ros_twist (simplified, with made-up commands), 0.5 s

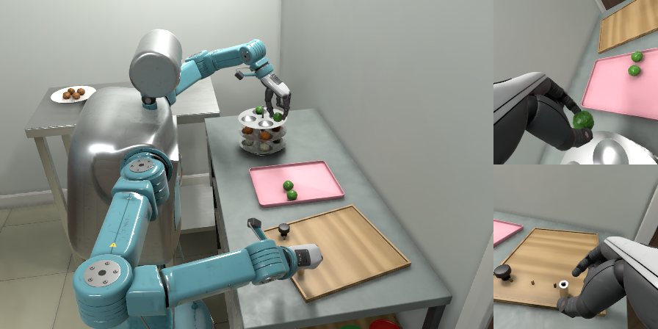R 429 -369 80, 1 62 -79, 100 0 0, 25, tips 15 19 124, 15 75 126, 6 43 74. L 515 203 175, 1 0 -100, -76 65 -1, 15, tips 15 -26 124, 16 -68 126, 7 -44 65. Base. Camera 211 -1045 793, 13 83 -54, 99 -16 -2

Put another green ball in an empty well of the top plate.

right_twist: {linear: {x: 0.000, y: 0.000, z: 0.000}, angular: {x: 0.00, y: 0.00, z: 0.00}}
right_gripper: {position: 0.025}
right_thumb: {thumb_x: 0.000, thumb_y: 0.000, thumb_z: 0.000}
right_index: {index_x: 0.000, index_y: 0.000, index_z: 0.000}
right_middle: {middle_x: 0.000, middle_y: 0.000, middle_z: 0.000}
left_twist: {linear: {x: -0.144, y: 0.140, z: -0.016}, angular: {x: 0.01, y: 0.01, z: -0.57}}
left_gripper: {position: 0.000}
left_thumb: {thumb_x: 0.000, thumb_y: 0.000, thumb_z: 0.000}
left_index: {index_x: 0.000, index_y: 0.000, index_z: 0.000}
left_middle: {middle_x: 0.000, middle_y: 0.000, middle_z: 0.000}
cmd_vel: {linear: {x: 0.000, y: 0.000}, angular: {z: 0.000}}
